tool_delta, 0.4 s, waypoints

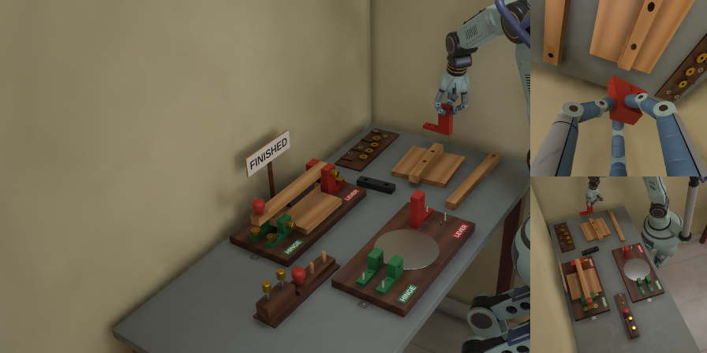R 501 979 1914, -5 97 23, -73 -19 66, 19, tips 0 -16 145, 18 9 146, -16 8 146. Base. Camera 1150, -5 52 85, 100 9 0

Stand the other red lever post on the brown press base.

R603474460505495534486t500510495i481492491m517494492 B500500500
